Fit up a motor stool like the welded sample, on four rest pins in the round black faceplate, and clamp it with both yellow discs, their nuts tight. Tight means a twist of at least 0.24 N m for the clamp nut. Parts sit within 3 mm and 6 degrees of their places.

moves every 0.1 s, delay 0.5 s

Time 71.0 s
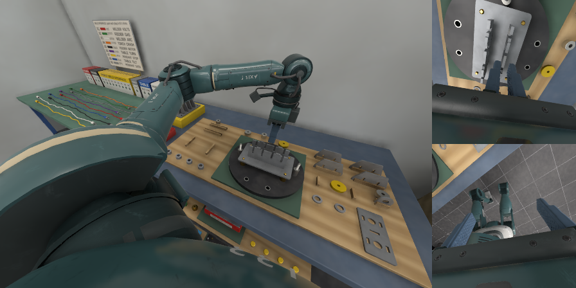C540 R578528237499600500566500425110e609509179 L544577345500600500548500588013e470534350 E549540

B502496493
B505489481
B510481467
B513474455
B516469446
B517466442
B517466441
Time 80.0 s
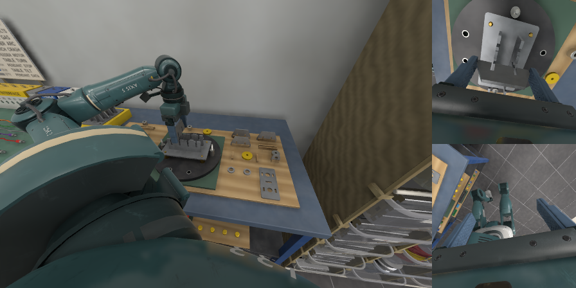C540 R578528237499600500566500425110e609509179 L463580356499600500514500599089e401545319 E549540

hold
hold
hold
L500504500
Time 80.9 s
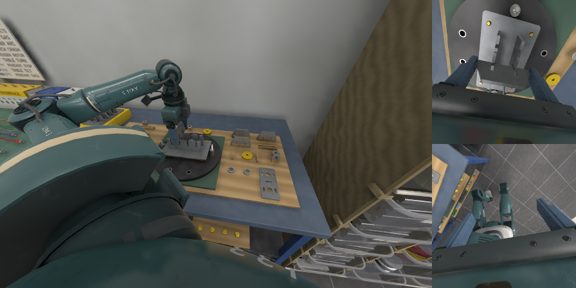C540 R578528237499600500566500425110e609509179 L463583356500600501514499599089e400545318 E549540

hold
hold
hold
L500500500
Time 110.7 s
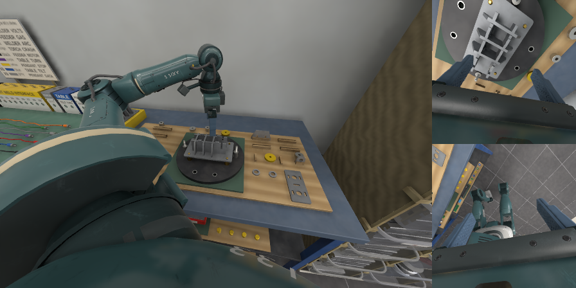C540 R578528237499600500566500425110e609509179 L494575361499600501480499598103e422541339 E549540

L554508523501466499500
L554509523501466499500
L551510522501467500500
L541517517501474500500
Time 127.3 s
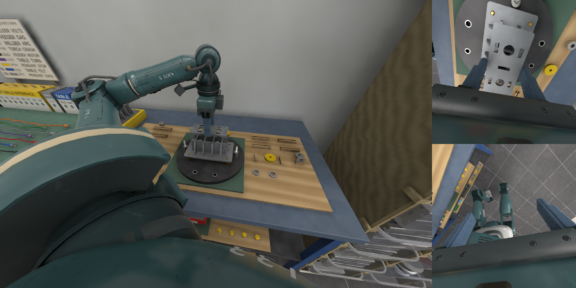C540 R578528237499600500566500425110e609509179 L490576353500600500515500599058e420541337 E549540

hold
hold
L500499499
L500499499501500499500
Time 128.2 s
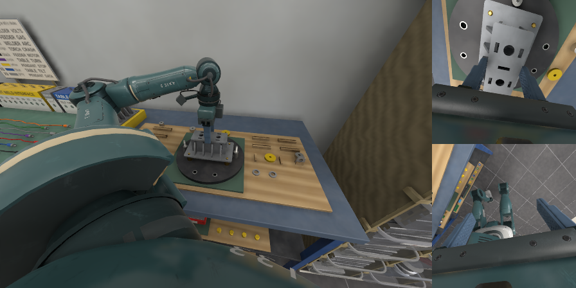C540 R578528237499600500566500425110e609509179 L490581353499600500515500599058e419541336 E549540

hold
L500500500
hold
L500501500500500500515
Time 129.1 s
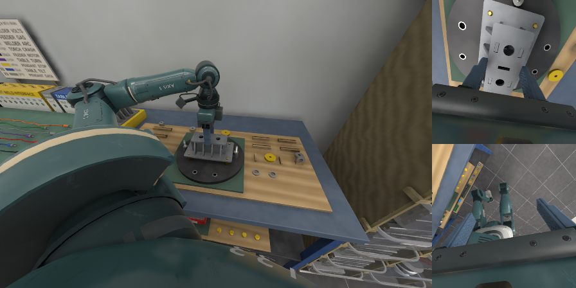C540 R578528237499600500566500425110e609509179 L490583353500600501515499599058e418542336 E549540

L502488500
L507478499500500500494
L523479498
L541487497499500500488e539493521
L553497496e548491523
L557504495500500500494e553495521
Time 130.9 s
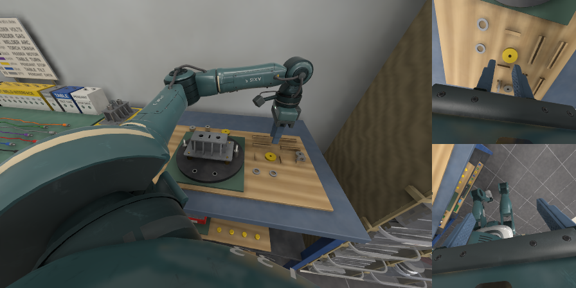C540 R578526237499600500566500425110e608508179 L550580348500600499515501599031e473537349 E549540

L514525500
L505522501
L500514501
hold
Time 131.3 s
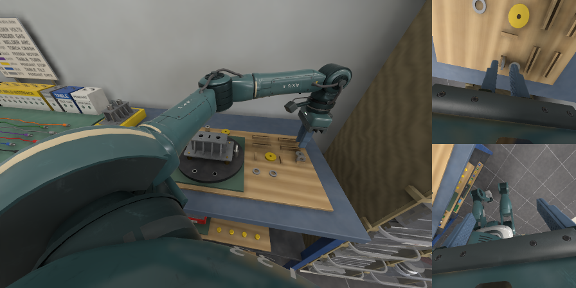C540 R578527237499600500566500425110e608509179 L573584346500600499515501599022e496537343 E549540

hold
hold
Re501495497 L499510501501500501490e501500500
L499519501
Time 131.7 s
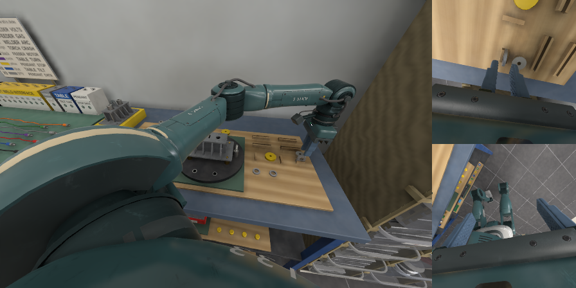C540 R578527237499600500566500425110e608509179 L579594346501600499515501599022e504542339 E549540

L499522500
L499518500
L500509500
hold
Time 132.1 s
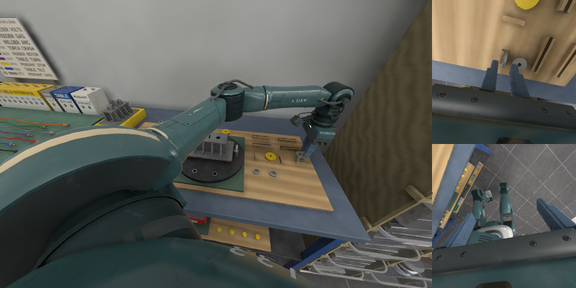C540 R578527237499600500566500425110e608509179 L579594346501600500515500599021e504543339 E549540

hold
L500499500500500500488
hold
hold
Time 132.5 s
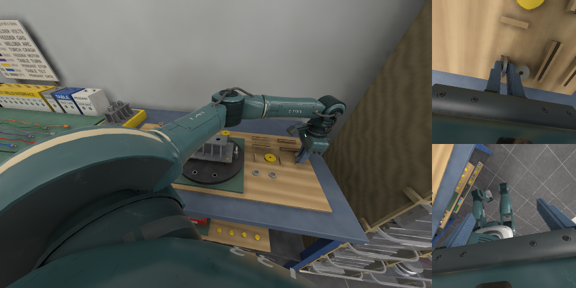C540 R578529237499600500566500425110e609509179 L578604346500600500515500599012e504547339 E549540

L500500500
hold
hold
L500491500
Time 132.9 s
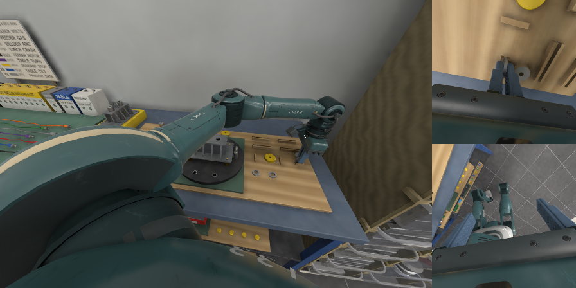C540 R578528237499600500566500425110e609509179 L578604346500600500515500599005e504547339 E549540

L500482500
L501478500
L501482500
L500489500
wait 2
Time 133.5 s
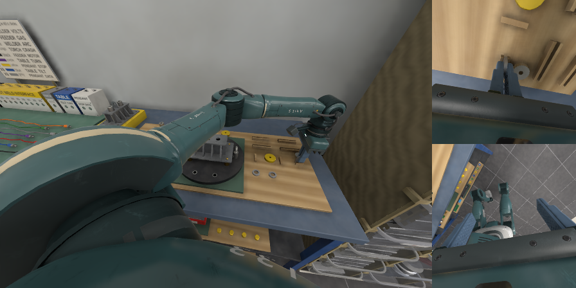C540 R578528237499600500566500425110e609509179 L578602346500600500515500599004e504547339 E549540

hold
L489496501500506500500
L475492502500513500500
L461486504499519500500
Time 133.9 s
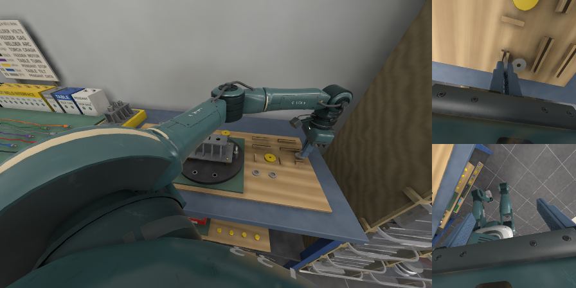C540 R578528237499600500566500425110e609509179 L578596346500600500515500599004e504543339 E549540

L452484505499524500500
L446482505499527500500
L444481505499529500500
L443480505499529501500
L443481505500529501500
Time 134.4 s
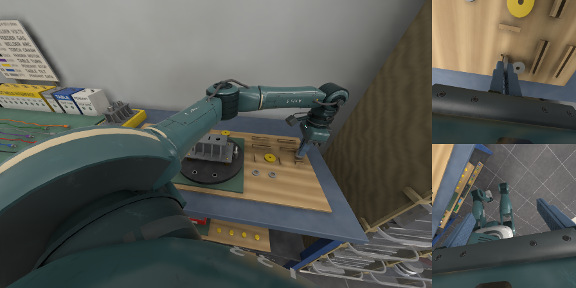C540 R578528237499600500566500425110e609509179 L574594346500600501524499597004e499542342 E549540

L443481505500529501500
L443481505499529500500
L443481505499530500500
L443481505499530500500
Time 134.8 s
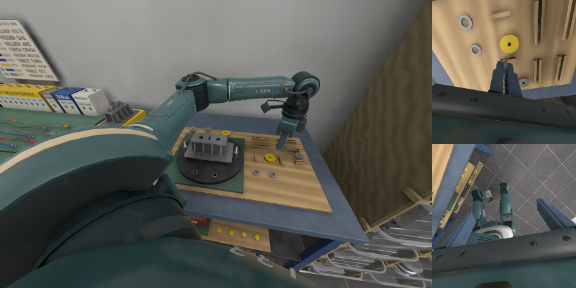C540 R578528237499600500566500425110e609509179 L552587348501600500558499582004e477540349 E549540

L443480505499529501500
L444481506500528501500
L446484505500528500500
L451490504499526500500
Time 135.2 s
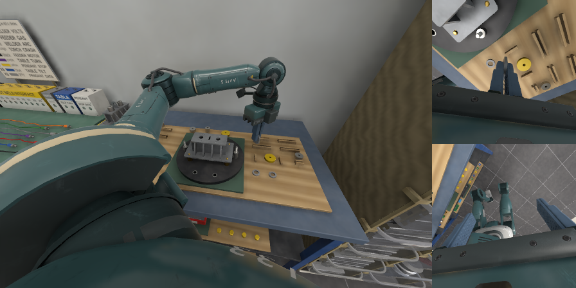C540 R578528237499600500566500425110e609509179 L529579350501600501586499551004e454539350 E549540

L467505503499517500500
L483519502500508501500
L494522501500503501500
L499515500
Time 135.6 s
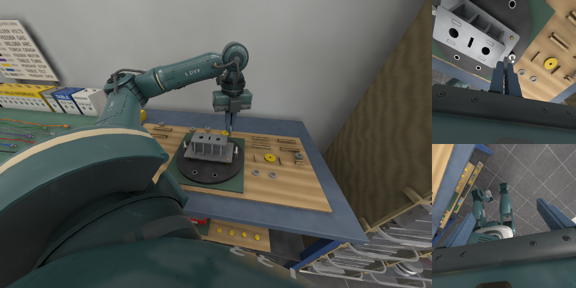C540 R578528237499600500566500425110e609509179 L505572352501600500599499512004e433539344 E549540

L500507500
hold
hold
hold
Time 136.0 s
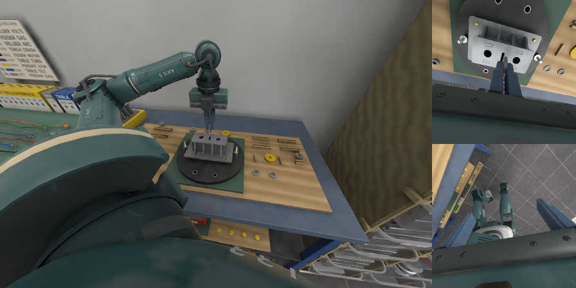C540 R578528237499600500566500425110e609509179 L490573353501600500599499486004e420540337 E549540

L501500500501500500500
L501501500
L501503500501500500500
L500504500
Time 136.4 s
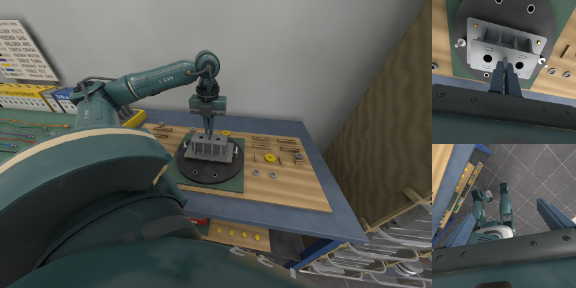C540 R578528237499600500566500425110e609509179 L490577353500600500599500485004e419541336 E549540

L500505500
L499505500
hold
L500501500
hold
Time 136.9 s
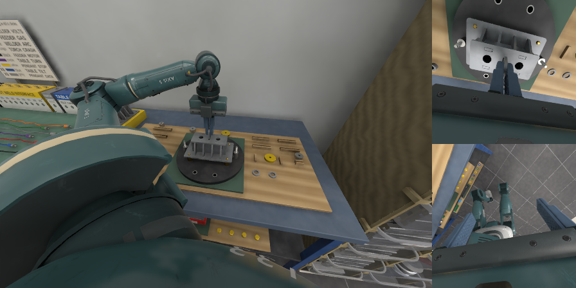C540 R578528237499600500566500425110e609509179 L490578353500600501599500485004e419541337 E549540

hold
L500500500500500500514
L500500500500500500506
hold
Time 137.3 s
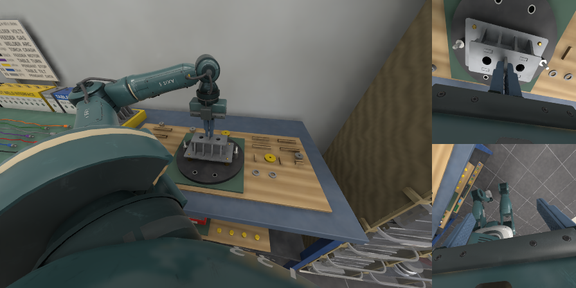C540 R578528237499600500566500425110e609509179 L490580353500600501599500485004e419541336 E549540

hold
hold
hold
L500487500
L500475503500499500507
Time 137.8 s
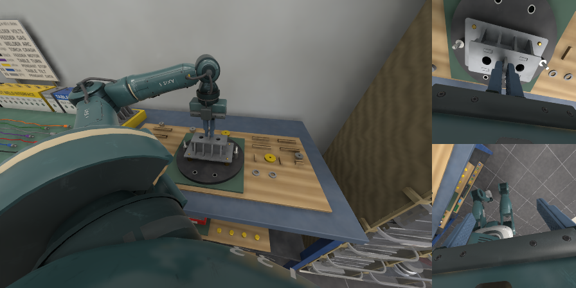C540 R578528237499600500566500425110e609509179 L490580353500600501599500485010e419541336 E549540

L499474517500492500500
L497484532500483500511
L494503546500476500500
L493520552500473500508
L493529555500471501500
Re500500501 L494530555500471501508e514500508
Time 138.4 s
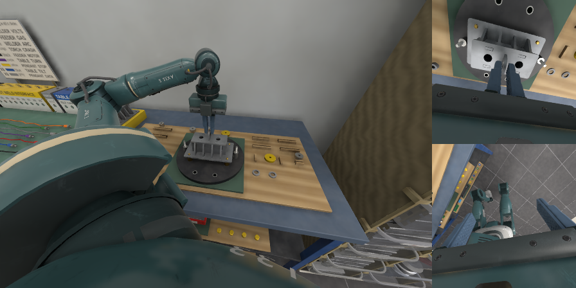C540 R578528237499600500566500425110e609509179 L490574354500600501599500486015e420541337 E549540

L494529555501471500500
L493529553501472500503
L494532541501478500500
L496534529501485500500
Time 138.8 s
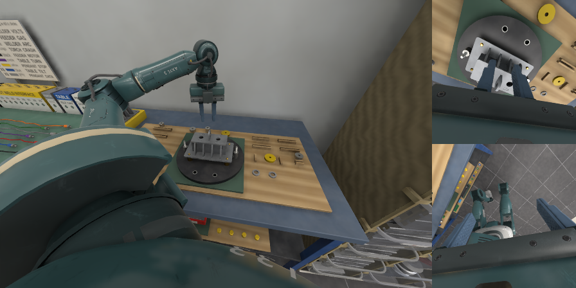C540 R578528237499600500566500425110e609509179 L488574371501600500599499517034e423541339 E549540

L498531515501492500500
L500526505
L501515500
L500506500
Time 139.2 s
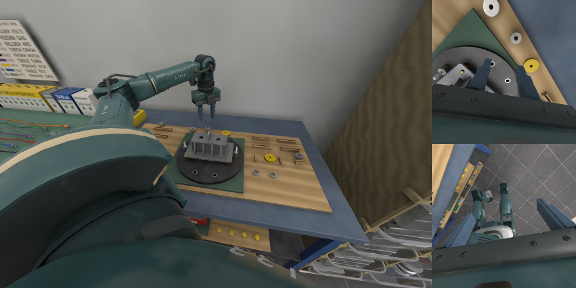C540 R578528237499600500566500425110e609509179 L485586393500600499584500555045e431541343 E549540

hold
L500500500
L500501500500500501490
L501508501
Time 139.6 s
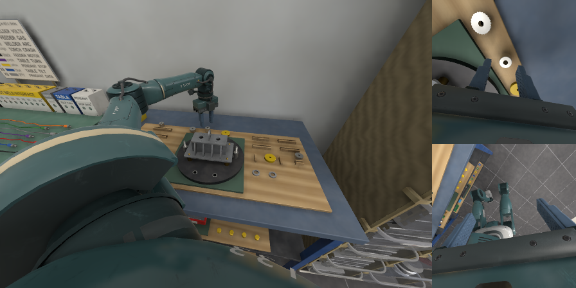C540 R578528237499600500566500425110e609509179 L484598401500600499575500566045e435544345 E549540

L502516501
L502518501
L501514500
L500508500
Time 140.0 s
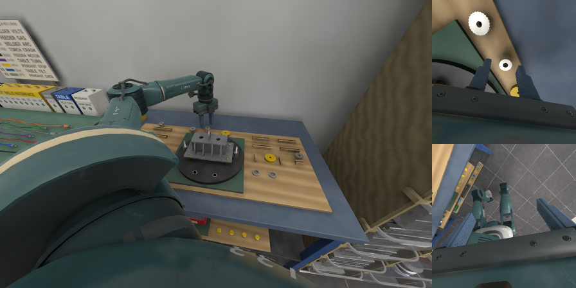C540 R578528237499600500566500425110e609509179 L484600401500600500575500566045e434544345 E549540

hold
hold
L500500500501500500479
hold
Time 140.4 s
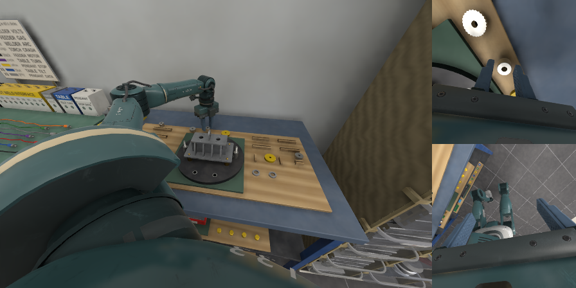C540 R578528237499600500566500425110e609509179 L485605401499600500575501566035e436546345 E549540

hold
hold
hold
hold
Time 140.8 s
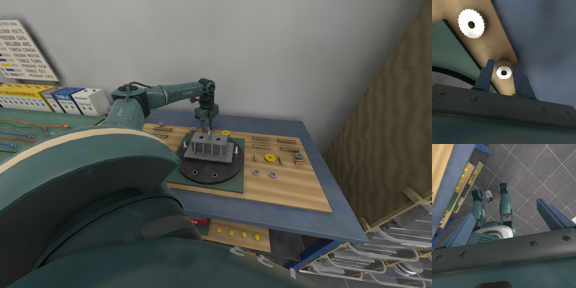C540 R578528237499600500566500425110e609509179 L485607401500600500575501566035e436546345 E549540

hold
hold
hold
hold
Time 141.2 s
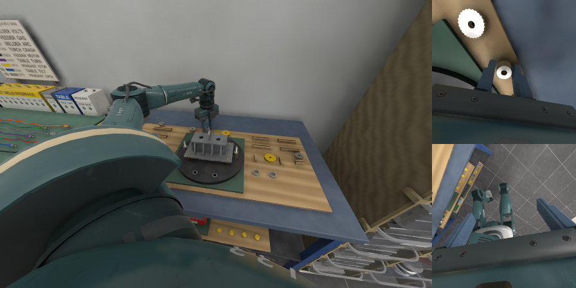C540 R578528237499600500566500425110e609509179 L485607401500600500575500566025e435546345 E549540

L500492500
L500485500
L501482500
L500485500
L500491500
L500496500
hold
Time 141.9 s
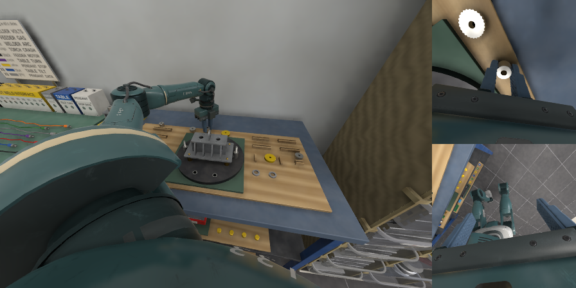C540 R578528237499600500566500425110e609509179 L485606401499600500575500566023e435546345 E549540

hold
L500492491500497500500
L499483480499492500500
L498474467499486500500
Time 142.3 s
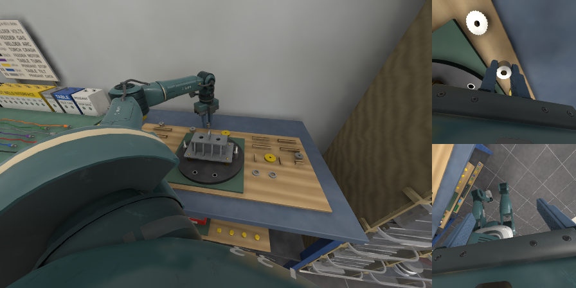C540 R578528237499600500566500425110e609509179 L485600401499600501575500566023e435545345 E549540

L497469457499481500500
L496466452500479500500
L496465449499478500500
L496465448499478501500
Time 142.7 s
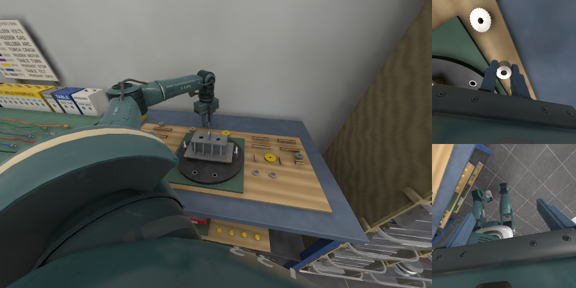C540 R578528237499600499566500425110e609509179 L485598399499600501573500569023e434544344 E549540

L497466449499478501500
L497471451499479501500
L496479456498481500500
L498500471499487500500
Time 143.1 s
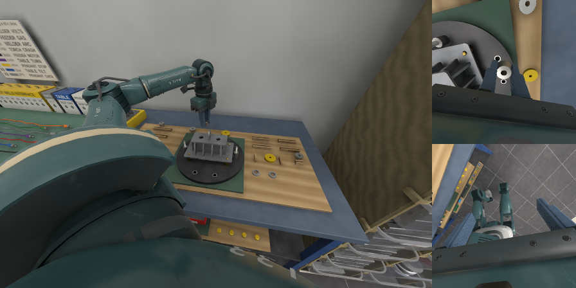C540 R578528237499600499566500425110e609509179 L484585381500600501552499585023e424542340 E549540

L499519486
L500523495499498500500
L500515499
L500507500
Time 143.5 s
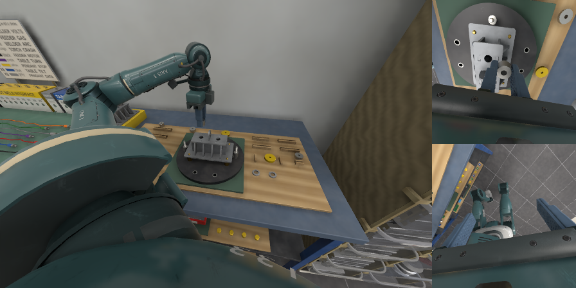C540 R578528237499600499566500425110e609509179 L482572360499600500524500597023e417541335 E549540

L500503500
hold
hold
hold
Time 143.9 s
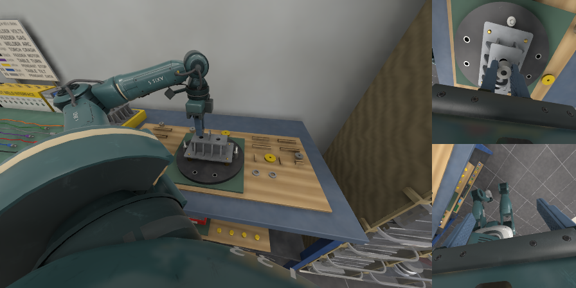C540 R578528237499600499566500425110e609509179 L482578354499600499515501599023e413541332 E549540

L500501500
L500503499501500501500
L500503499
L500502500
L500502500
L500503500
